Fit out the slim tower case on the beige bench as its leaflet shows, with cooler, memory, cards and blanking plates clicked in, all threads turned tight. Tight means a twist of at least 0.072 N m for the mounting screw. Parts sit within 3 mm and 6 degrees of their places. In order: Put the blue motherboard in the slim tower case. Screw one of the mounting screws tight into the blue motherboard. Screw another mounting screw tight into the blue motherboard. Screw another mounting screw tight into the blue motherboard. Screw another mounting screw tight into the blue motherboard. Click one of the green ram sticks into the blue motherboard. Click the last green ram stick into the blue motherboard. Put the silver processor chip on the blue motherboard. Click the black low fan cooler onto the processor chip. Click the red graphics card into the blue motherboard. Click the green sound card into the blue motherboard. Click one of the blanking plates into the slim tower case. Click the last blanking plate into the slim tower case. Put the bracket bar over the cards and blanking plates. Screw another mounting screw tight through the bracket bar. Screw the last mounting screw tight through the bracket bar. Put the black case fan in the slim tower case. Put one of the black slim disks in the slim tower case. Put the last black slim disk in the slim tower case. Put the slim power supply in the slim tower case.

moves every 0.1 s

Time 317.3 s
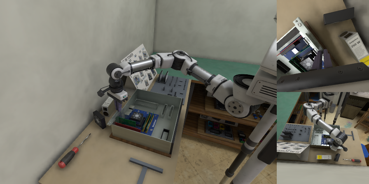C534 R473635405500600500428500569008e555577442

R500500500500506500500
R500500500500504500500
R500500500500504500500
R500500500500504500500
R500500500500504500500
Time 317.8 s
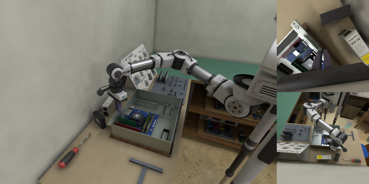C534 R473635405500600500433500575008e555577442

R500500501500507500500
R500500501500510500500
R500500501500511500500
R500500501500511500500
R500500501500508500500
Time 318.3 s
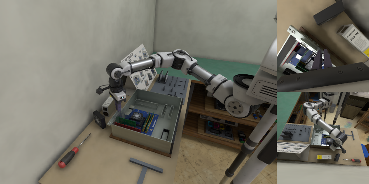C534 R473635405500600500447500585008e555576442

R500500500500505500500
R500500500500504500500
R500500500500504500500
R500500501500504500500
R500500501500503500500
